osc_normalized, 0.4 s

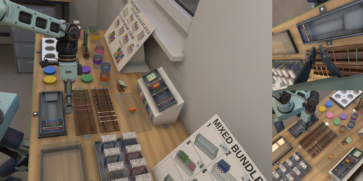R 344 44 63, 9 -32 -94, -26 91 -34, 16. Camera 480 -592 701, 13 77 -63, 98 -2 18

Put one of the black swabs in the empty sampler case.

[0.402, 0.207, 0.001, 0.000, 0.000, 0.000, 0.84]
